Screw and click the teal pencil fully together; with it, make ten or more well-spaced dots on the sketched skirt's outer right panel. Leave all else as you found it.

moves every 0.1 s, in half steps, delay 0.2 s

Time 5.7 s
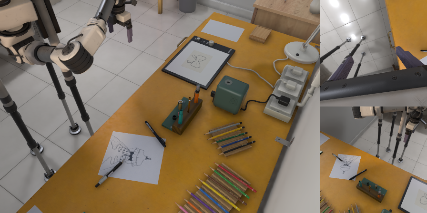C549 R456688512500600500578500437110e430653429

hold
B503503500
B512510500
B524519500
B535528500
B543534500
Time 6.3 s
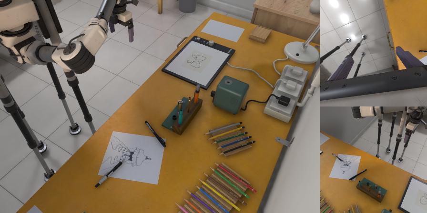C549 R459688512501600500578500437110e433653429

B546536500
B544535500
B538531500
B530524500
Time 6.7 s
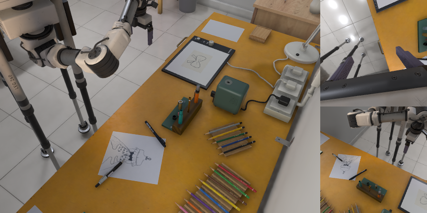C549 R482688507500600500578500437110e453653425

B519514500
hold
hold
hold
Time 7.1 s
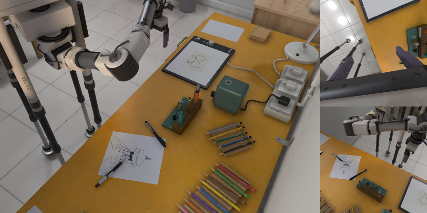C549 R497689504500600500578500437110e470653421

hold
hold
hold
hold
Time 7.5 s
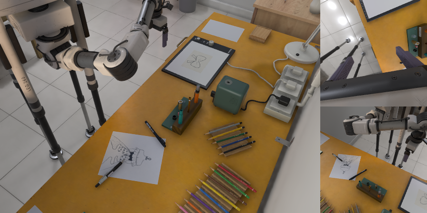C549 R495688505500600500578500437110e469653421

R510508486500506498460
R521518469502512494460
R531526453504522490460
R537530445506530488500e467518449
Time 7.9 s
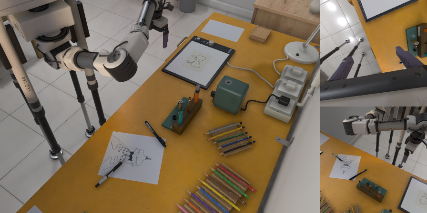C549 R497689503501600500576499435110e469653421

R539532441506534486460e461514447
R539532441506534484460e461516451
R539532441506534484468e463520455
R541532441506534486500e465522459
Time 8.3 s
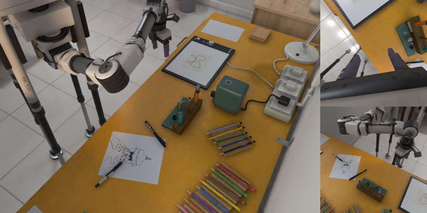C549 R504696491511599503561496421070e463657411

R541532441506534486500e465520463
R539534441506534484500
R539532441504534484500
R539534441504534484500
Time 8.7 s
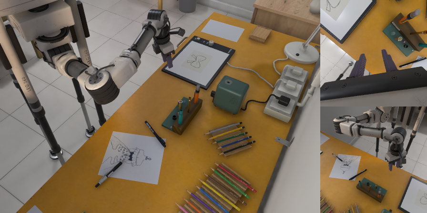C549 R511702481521598503542494409042e455661402

R537536443506534484500
R537538443506534484500e471522477
R535540445506534486500e473522479
R535544447506534486500e478524483
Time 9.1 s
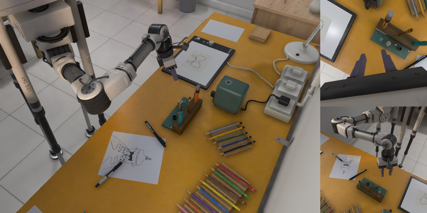C549 R520710467534594499514494401039e449667396

R531550453506534486500
R525552459506532486500
R515544476504524488500
R506536488502514492500
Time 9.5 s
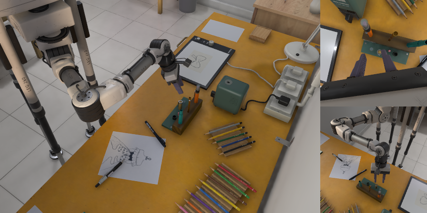C549 R527720456542590494489498401039e444672392

R502520498500506496500
hold
hold
hold
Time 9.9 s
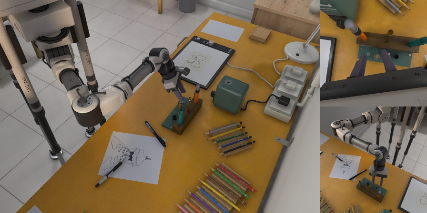C549 R528726454546588491480500402039e443677391

hold
R498514496500500500492
R498528494
R496538494
R498536494
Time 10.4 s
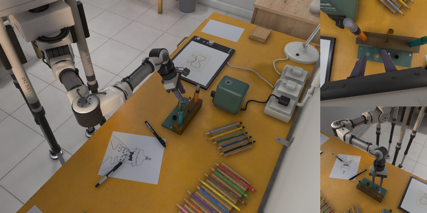C549 R528728453546588490480500402039e443678391

R498526496
R500514498
hold
hold
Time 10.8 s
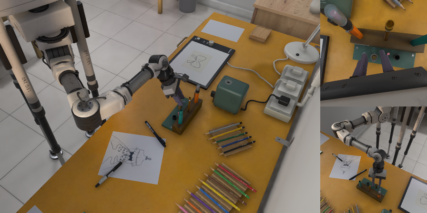C549 R528734453546588490480500402031e442682390

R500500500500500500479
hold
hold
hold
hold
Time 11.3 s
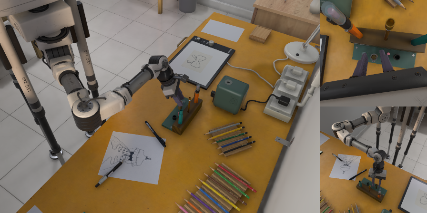C549 R528734453546588490480500402029e441682390

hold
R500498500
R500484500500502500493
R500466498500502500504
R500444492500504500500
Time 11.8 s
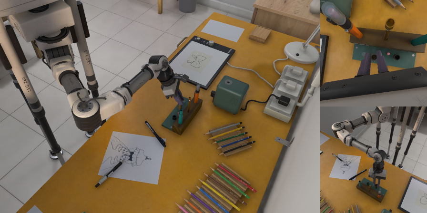C549 R528734452546588490480500402017e441682390

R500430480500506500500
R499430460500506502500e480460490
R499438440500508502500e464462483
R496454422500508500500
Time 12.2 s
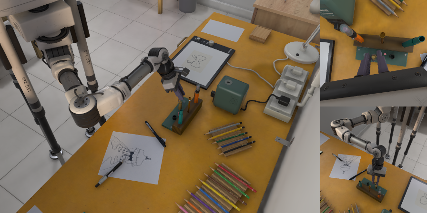C549 R527722450546588489476500403018e441677390

R496472412500508500500
R496484418500506500500
R496496434500506500500
R499506456
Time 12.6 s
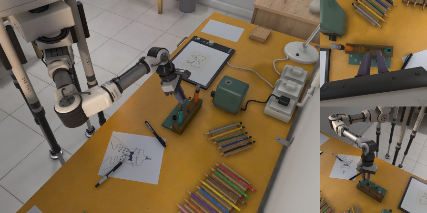C549 R527713433544589487471500404017e432672386

R499512474498504500500
hold
hold
hold
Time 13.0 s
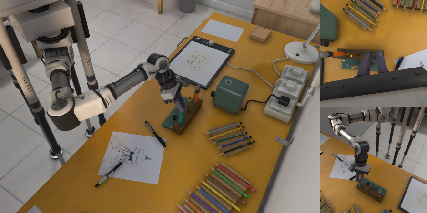C549 R526715425544589485468500405017e426673384

hold
R500502500
hold
R502504500
R502506500
R500510500
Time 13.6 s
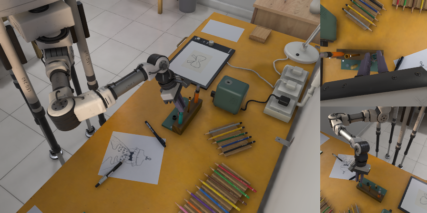C549 R526715425544589485468499405017e426673384

R500512500
R500512500
R500512500
R500512500
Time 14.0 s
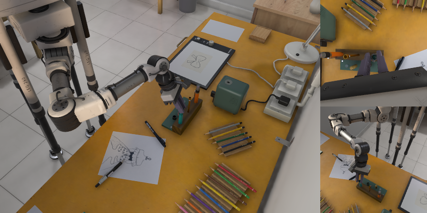C549 R526717425544589485468499405017e427675384

R500512500
R500512500500498500500
R500512500500492500500
R500512500500486498500
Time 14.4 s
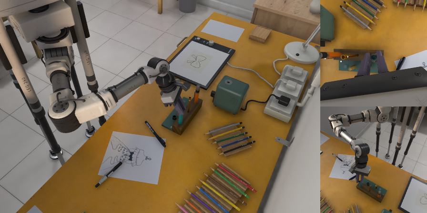C549 R526719425544589485468499405017e426676384

R500512500
R500512500500496500500
R500514500
R500500500500500500500
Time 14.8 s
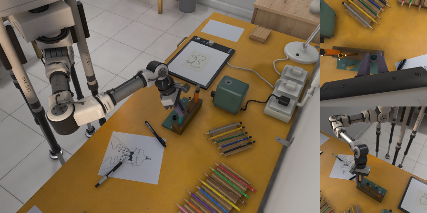C549 R526721425546588488475500403017e425678383

hold
hold
hold
R500500500
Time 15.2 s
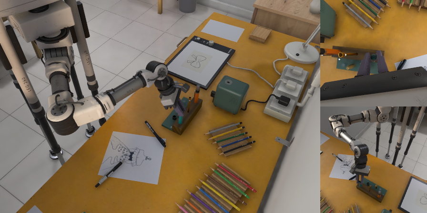C549 R526721425546588488475500403017e424678383

hold
R500500500500500502500
hold
R500498500
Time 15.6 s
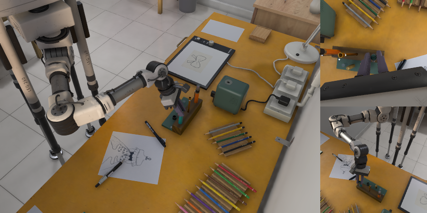C549 R526721425546588488475500403017e425678383

hold
hold
R500500500500500500514
hold
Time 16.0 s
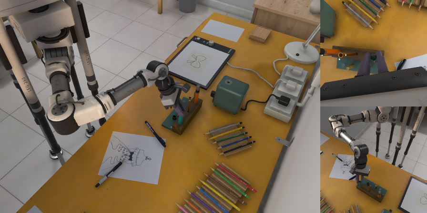C549 R526721425545588488475499403017e425678383

hold
hold
hold
R498490500
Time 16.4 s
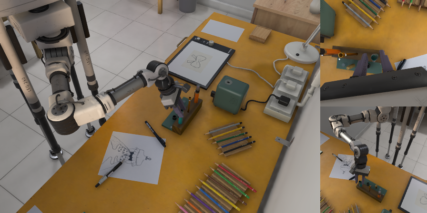C549 R526721425545588488475499403031e425678383

R498472502502498500500
R494466510
R487476522500496500500
R479494539500494500500
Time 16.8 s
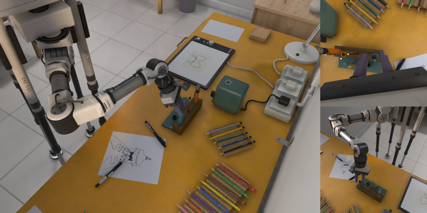C549 R526718425545588489476500403031e425677383

R473512549500494502500
R473536547500494502500
R477564539500492502500e500528498
R485580524502492500500
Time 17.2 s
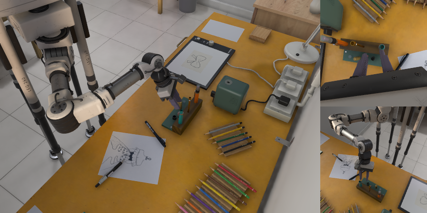C549 R521717434545589490479500402031e425676383

R492584512502492500500
R498572504
R500552502500496500500
R500530500
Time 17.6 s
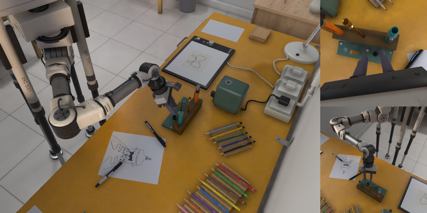C549 R519734438545589494485501401031e424684383

hold
hold
R500502500
R500516498
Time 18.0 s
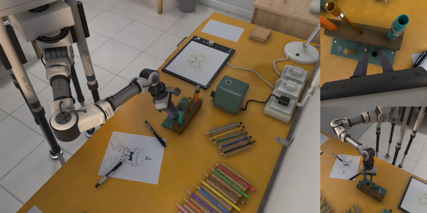C549 R519739438546589494486500401031e424688383

R500528498
R500528498
R500520500
hold
